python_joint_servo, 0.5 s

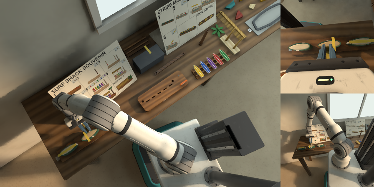R joints 47 46 96 18 70 19, 421 -296 91, -12 55 -82, 98 22 0, 12. Torso joints 541. Base. Camera 207 -57 1184, -11 -28 -96, -93 38 -1
arm.servo_j([0.825, 0.800, 1.676, 0.310, 1.219, 0.331])
arm.gripper.move(0.012)
torso.move(0.541)
base.move(0.000, 0.000, 0.000)

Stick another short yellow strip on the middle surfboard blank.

arm.servo_j([0.790, 0.786, 1.795, 0.345, 1.113, 0.315])
arm.gripper.move(0.009)
